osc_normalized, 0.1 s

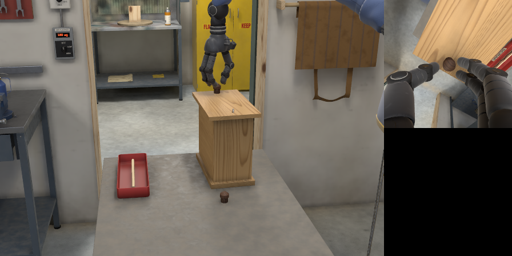R 718 -335 322, 0 2 -100, 71 70 1, 35, tips 0 -29 176, 15 28 178, -15 28 178. Base. Camera 668 1509 797, 8 -94 -34, -100 -8 -1

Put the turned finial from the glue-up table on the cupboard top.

[-0.015, 0.084, 0.023, 0.002, 0.000, 0.078, 0.54, 0.000, 0.000, 0.000, 0.000, 0.000, 0.000, 0.000, 0.000, 0.000, 0.000, 0.000, 0.000]
